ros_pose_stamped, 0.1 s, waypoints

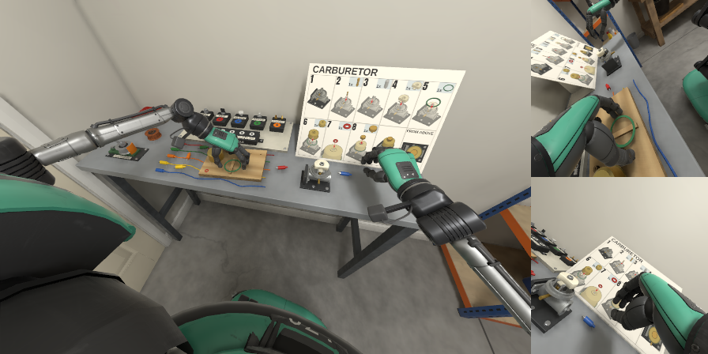R 523 -97 106, 60 27 -75, 68 32 66, 8, tips 15 35 124, 21 58 125, 4 58 125, -12 59 122, -28 61 110. L 462 307 29, 1 -2 -100, -32 95 -2, 69, tips 15 -5 124, 24 -89 126, 7 -88 125, -10 -40 66, -21 -39 60. Base. Head 21 45. Camera 113 30 467, 59 26 -77, 36 -93 -3
right_pose: {position: {x: 0.5227, y: -0.0967, z: 0.1056}, orientation: {x: 0.503, y: 0.788, z: 0.297, w: 0.194}}
right_gripper: {position: 0.0076}
right_thumb: {thumb_x: 0.0148, thumb_y: 0.0354, thumb_z: 0.1245}
right_index: {index_x: 0.0209, index_y: 0.0583, index_z: 0.1253}
right_middle: {middle_x: 0.0041, middle_y: 0.0579, middle_z: 0.1252}
right_ring: {ring_x: -0.0125, ring_y: 0.0587, ring_z: 0.1218}
right_little: {little_x: -0.0276, little_y: 0.0607, little_z: 0.1095}
left_pose: {position: {x: 0.4624, y: 0.3068, z: 0.0287}, orientation: {x: -0.161, y: 0.987, z: -0.010, w: 0.005}}
left_gripper: {position: 0.0688}
left_thumb: {thumb_x: 0.0152, thumb_y: -0.0048, thumb_z: 0.1241}
left_index: {index_x: 0.0238, index_y: -0.0890, index_z: 0.1257}
left_middle: {middle_x: 0.0067, middle_y: -0.0882, middle_z: 0.1251}
left_ring: {ring_x: -0.0097, ring_y: -0.0403, ring_z: 0.0663}
left_little: {little_x: -0.0207, little_y: -0.0388, little_z: 0.0596}
base: {forward: 0.0000, left: 0.0000, turn_left: 0.000}
head: {pan: 0.375, tilt: 0.790}

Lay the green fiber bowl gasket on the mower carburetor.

right_pose: {position: {x: 0.5228, y: -0.0966, z: 0.1060}, orientation: {x: 0.501, y: 0.790, z: 0.294, w: 0.199}}
right_gripper: {position: 0.0080}
right_thumb: {thumb_x: 0.0147, thumb_y: 0.0346, thumb_z: 0.1244}
right_index: {index_x: 0.0214, index_y: 0.0584, index_z: 0.1251}
right_middle: {middle_x: 0.0041, middle_y: 0.0574, middle_z: 0.1240}
right_ring: {ring_x: -0.0125, ring_y: 0.0586, ring_z: 0.1219}
right_little: {little_x: -0.0275, little_y: 0.0607, little_z: 0.1095}
left_pose: {position: {x: 0.4623, y: 0.3070, z: 0.0278}, orientation: {x: -0.161, y: 0.987, z: -0.010, w: 0.005}}
left_gripper: {position: 0.0576}
left_thumb: {thumb_x: 0.0152, thumb_y: -0.0117, thumb_z: 0.1241}
left_index: {index_x: 0.0238, index_y: -0.0851, index_z: 0.1251}
left_middle: {middle_x: 0.0067, middle_y: -0.0832, middle_z: 0.1251}
left_ring: {ring_x: -0.0097, ring_y: -0.0404, ring_z: 0.0664}
left_little: {little_x: -0.0210, little_y: -0.0388, little_z: 0.0590}
base: {forward: 0.0001, left: 0.0002, turn_left: 0.000}
head: {pan: 0.366, tilt: 0.779}
